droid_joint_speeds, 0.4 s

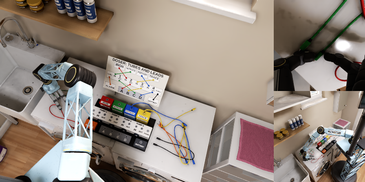R joints -40 88 49 70 -67 58 -159, 369 697 4, -3 -9 -100, -18 -98 10, 21, tips 0 -23 157, 30 123 158, 0 21 160, -30 124 157. Torso joints 766. Base. Camera 169 -161 1401, 39 28 -88, 64 -76 5

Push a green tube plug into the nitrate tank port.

[0.00, 0.00, 0.00, 0.00, 0.00, 0.00, 0.00, 0.94, 0.000, 0.005, -0.001, 0.000, 0.000, 0.000, 0.000, -0.011, 0.000, 0.000, 0.000, 0.000, 0.000, 0.000, 0.000, 0.000]
